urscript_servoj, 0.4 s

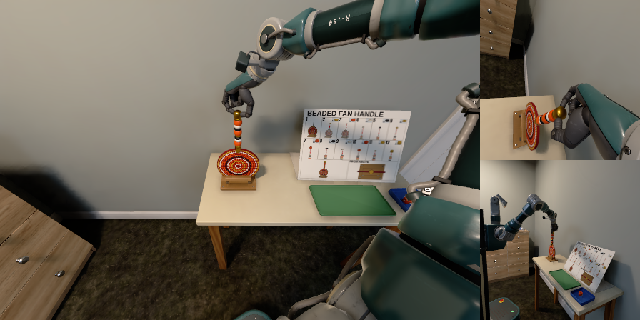R joints -20 143 16 96 -33 41 166, 558 -232 313, -3 -1 -100, 89 45 -3, 12, tips 17 28 107, 18 66 108, 6 45 63, -10 42 56, -22 42 51. Torso joints 526. Base. Head -25 42. Camera 127 -38 555, 67 -31 -67, -42 -91 0
servoj([-0.3496, 2.4878, 0.2797, 1.6761, -0.5735, 0.7140, 2.8924])
rq_move(223)
set_thumb([0.017, 0.028, 0.107])
set_index([0.018, 0.066, 0.108])
set_middle([0.006, 0.045, 0.063])
set_ring([-0.010, 0.042, 0.056])
set_little([-0.022, 0.042, 0.051])
set_torso([0.526])
set_base([0.000, 0.000, 0.0000])
set_head([-0.4368, 0.7324])

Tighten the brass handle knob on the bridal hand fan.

servoj([-0.7032, 2.3570, 0.6806, 1.3199, -0.4083, 1.2474, 2.0332])
rq_move(206)
set_thumb([0.016, 0.024, 0.107])
set_index([0.018, 0.070, 0.108])
set_base([0.000, 0.000, -0.0001])
set_head([-0.4349, 0.7330])
